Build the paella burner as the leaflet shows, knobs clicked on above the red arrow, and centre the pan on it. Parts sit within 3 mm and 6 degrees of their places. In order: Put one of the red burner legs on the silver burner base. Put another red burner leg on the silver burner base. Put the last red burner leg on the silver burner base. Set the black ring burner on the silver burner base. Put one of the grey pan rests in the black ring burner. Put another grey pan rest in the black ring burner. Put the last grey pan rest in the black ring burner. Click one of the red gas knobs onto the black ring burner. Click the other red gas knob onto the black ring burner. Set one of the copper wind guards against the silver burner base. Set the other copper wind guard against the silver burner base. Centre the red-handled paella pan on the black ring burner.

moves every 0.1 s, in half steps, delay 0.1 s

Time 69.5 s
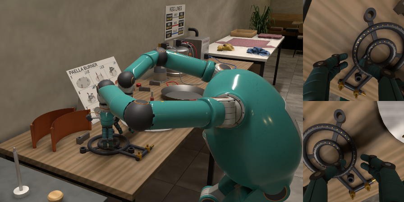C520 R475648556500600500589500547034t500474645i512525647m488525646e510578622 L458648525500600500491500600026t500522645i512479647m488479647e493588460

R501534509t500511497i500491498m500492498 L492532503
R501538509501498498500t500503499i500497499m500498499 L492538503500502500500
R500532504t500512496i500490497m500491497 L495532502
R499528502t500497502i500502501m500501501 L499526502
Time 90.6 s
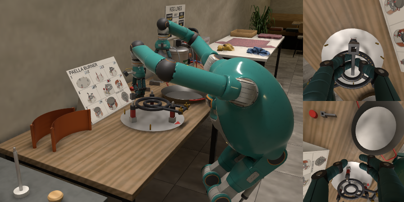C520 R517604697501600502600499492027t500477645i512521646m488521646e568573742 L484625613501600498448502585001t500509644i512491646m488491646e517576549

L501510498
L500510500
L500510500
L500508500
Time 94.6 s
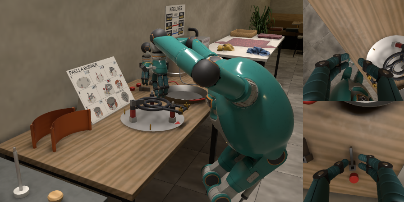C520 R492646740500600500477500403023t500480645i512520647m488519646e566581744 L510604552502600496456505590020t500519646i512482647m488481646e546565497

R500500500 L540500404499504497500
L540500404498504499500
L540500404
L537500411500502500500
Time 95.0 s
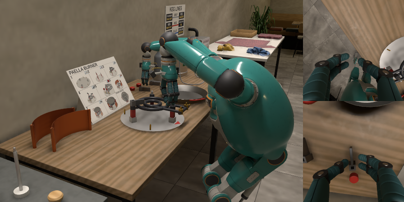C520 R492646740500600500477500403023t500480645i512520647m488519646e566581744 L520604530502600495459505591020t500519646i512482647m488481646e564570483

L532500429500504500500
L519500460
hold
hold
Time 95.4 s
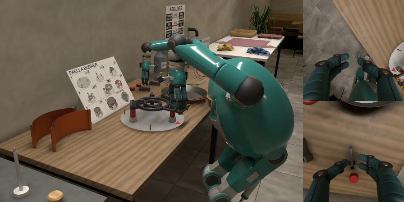C520 R492646740500600500478500403023t500480645i512520647m488519646e566581744 L525604517502600496460505592020t500519646i512482647m488481646e577573477

hold
hold
R498518506500498500500
R494536510500494500500
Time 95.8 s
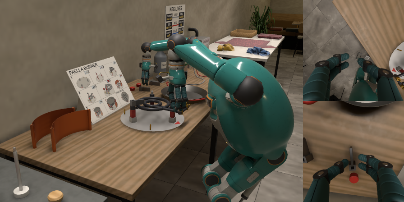C520 R492647740500600500478500403023t500480645i512520647m488519646e566581744 L525603518502600495460505592020t500519646i512482647m488481646e577573477

R495538511
R498532506
R499526502
R500520500
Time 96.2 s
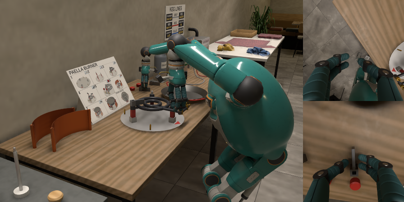C520 R491655742500600500480500402023t500480645i512520647m488519646e565582744 L525603518502600495460505592020t500519646i512482647m488481646e577573477

R500512500
hold
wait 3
Rt500504500i500495500m500497500
Rt500505500m500496500
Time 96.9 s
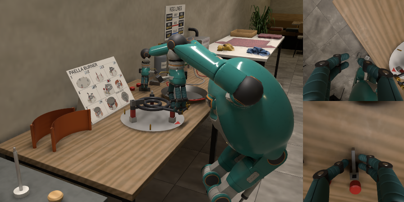C520 R491657742500600500480500402023t500480645i512520647m488519646e564583744 L525603518502600495460505592020t500519646i512482647m488481646e577573477

Rt500505500i500495500
Rt500505500i500494500m500496500
Rt500505500i500495500m500496500
Rt500505500i500494500m500496500
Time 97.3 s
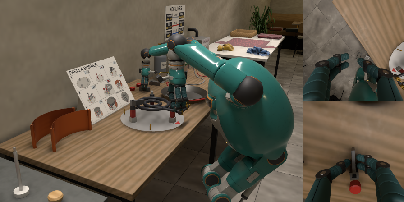C520 R491657742500600500480500402013t500485645i512514647m488515646e564583744 L525603518502600495460505592020t500519646i512482647m488481646e577573477

Rt500505500i500494500m500496500
Rt500503500i500499499m500496500
Rt500500499m500496500
Rt500502499i500497499m500499500
Rt500514494i500487496m500492497
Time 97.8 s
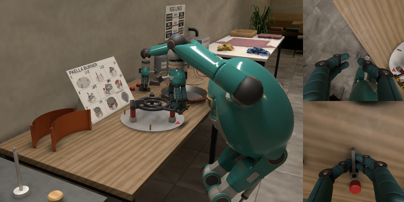C520 R491657742500600500480500402006t500488646i512511647m488511647e564583744 L525603518502600495460505592020t500519646i512482647m488481646e577573477

Rt500525487i500479491m500483492
Rt500532480i500473486m500477487
Rm500477487
R500496500
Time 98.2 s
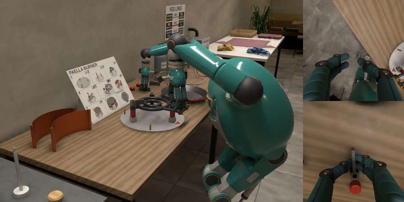C520 R491657742500600500480500402002t500491645i512510647m488510646e564583744 L525603518502600495460505592020t500519646i512482647m488481646e577573477

R501474498t500529481
R501446492499502502500
R504426476499514502500
R505414461500524500500
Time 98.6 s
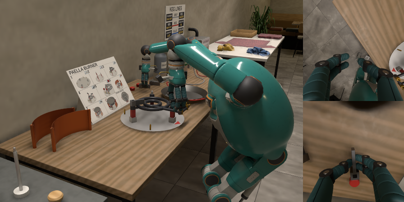C520 R491649741500600500478500402002t500491645i512510647m488510646e565582744 L525603518502600495460505592020t500519646i512482647m488481646e577573477

R505408450501530498500
R506406444498534499500
R508410438498536499500
R509416432498536499500e485482489
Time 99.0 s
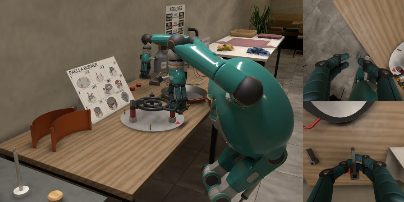C520 R493629730499600500455500411002t500491645i512510647m488510646e566579743 L525603518502600495460505592020t500519646i512482647m488481646e577573477

R509426421500536500500e477480486
R511438411501536498500e476482486
R512452403499536497500e471480481
R513464399498536499500e467482480
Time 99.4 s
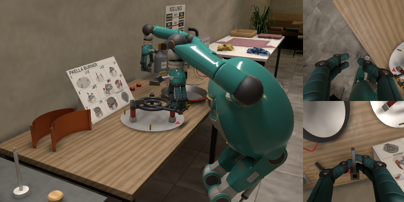C520 R495614712500600501433500426002t500491645i512510647m488510646e562575741 L525603518502600495460505592020t500519646i512482647m488481646e577573477

R515474396498536499500
R514484393498536499500
R513490391498536499500
R515496391498538499500e455478462
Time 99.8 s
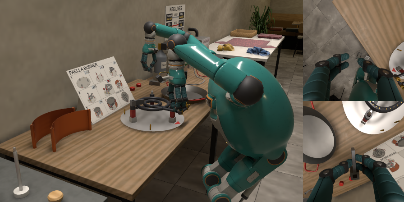C520 R498609688500600500415500447002t500491645i512510647m488510646e554572736 L525603518502600495460505592020t500519646i512482647m488481646e577573477

R515502391498538499500
R515506391500536500500t500529482m500476487
R514514393500536500500
R513524399498536499500
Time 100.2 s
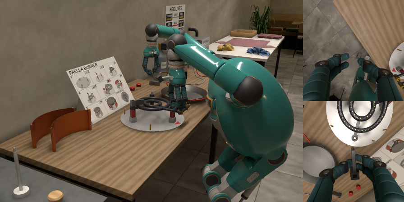C520 R501610664500600501404500472002t500491645i512510647m488510646e543567727 L525603518502600495460505592020t500519646i512482647m488481646e577573477

R510538418498532499500e462490456
R508548438498528499500e471494464 L500500500
R506550464500520500500
R502546486500510500500
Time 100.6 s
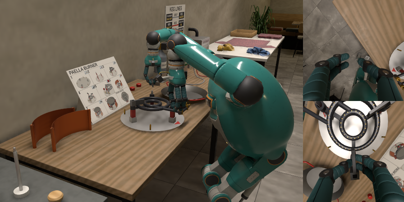C520 R503619648500600500400500494002t500491645i512510647m488510646e534565716 L525604518502600495460505592020t500519646i512482647m488481646e577573477

R501528498
R499510502498502499500
hold
R500498500
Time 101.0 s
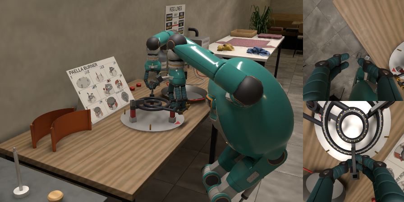C520 R503624647501600500400501498002t500491645i512510647m488510646e532567716 L525603518502600495460505592020t500519646i512482647m488481646e577573477

hold
R500498500
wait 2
R500500500501500503500
R501502498500500504500
R501502498500500506500
R501502498501500507500
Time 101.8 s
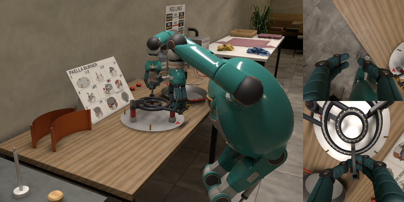C520 R503624647499600500400499498002t500491645i512510647m488510646e532567716 L525603518502600495460505592020t500519646i512482647m488481646e577573477

R500504500501502507500
R503504499500502506500
R502504501500500504500
R500506500
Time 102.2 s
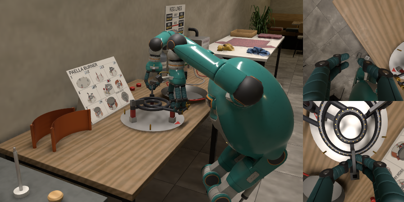C520 R503625646494600500400494499002t500491645i512510647m488510646e533567717 L525604518502600495460505592020t500519646i512482647m488481646e577573477

R501510498
R501510498
R500510500
R499510502
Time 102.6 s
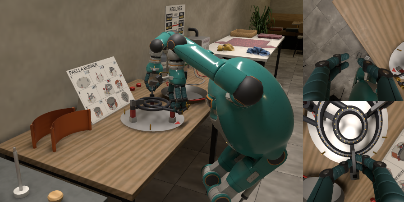C520 R503627646493600500400493498002t500491645i512510647m488510646e533568717 L525604518502600495460505592020t500519646i512482647m488481646e577573477

R499510502t500528483m500475486
R500510500
R500510500
R500510500
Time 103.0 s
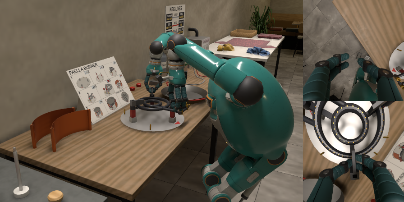C520 R503630646493600500400493498002t500491645i512510647m488510646e532569717 L525603518502600495460505592020t500519646i512482647m488481646e577573477

R500510500
R500510500
R500510500
R500510500
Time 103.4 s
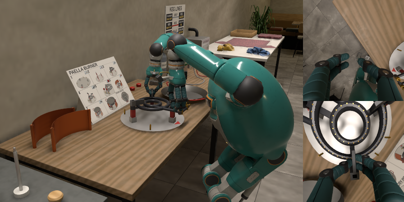C520 R503632646493600500400493498002t500491645i512510647m488510646e532570717 L525603518502600495460505592020t500519646i512482647m488481646e577573477

R500506500
R501504503
hold
hold
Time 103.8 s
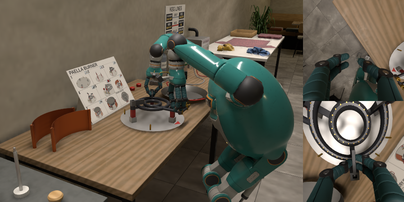C520 R503633646493600500400493498002t500491645i512510647m488510646e532570717 L525603518502600495460505592020t500519646i512482647m488481646e577573477

Rt500522488i500479490m500481490
Rt500508497i500493497m500493497
Rt500499500i500501500m500501500
R499504502t500498500i500502500m500502500
Rt500497500i500503500m500503500
R499498502t500496500i500504500m500504500
